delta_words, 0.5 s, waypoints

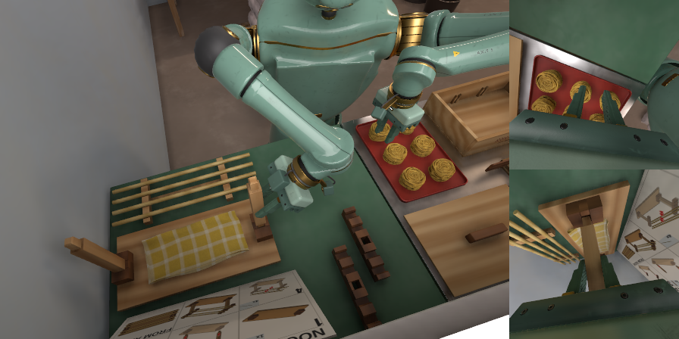R -39 579 266, -71 68 -21, 28 -1 -96, 25. L 299 613 483, -1 100 -2, -42 1 91, 30. Base. Camera 731, -7 84 53, 100 9 0

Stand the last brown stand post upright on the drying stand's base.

R right 1 down 30 tipright 1 close 10 L right 0 B500500500
